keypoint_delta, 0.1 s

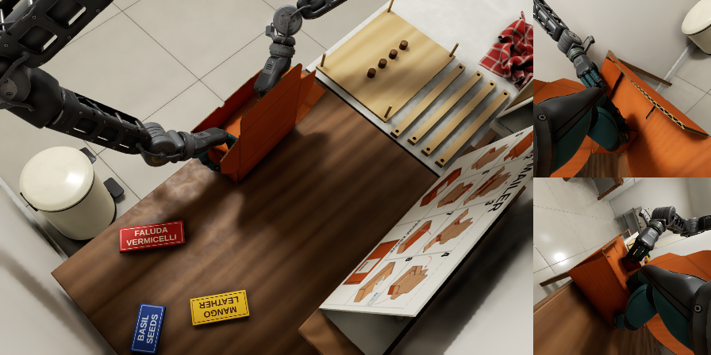R -47 1035 538, 47 85 -22, 60 -13 79, 34, tips 15 24 124, 21 76 126, 4 70 125, -13 69 121. L 78 1043 707, 33 87 -38, 71 4 71, 0, tips 15 -33 123, 21 -44 124, 4 -45 123, -12 -45 121. Base. Camera 1079, 5 90 43, 100 -5 0

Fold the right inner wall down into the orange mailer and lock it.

R499508497501500504496502497t500504500i499500500m500501500r500496500 L500502500500501501500500501t509471488i497517491m501510494r501502499 B500500500
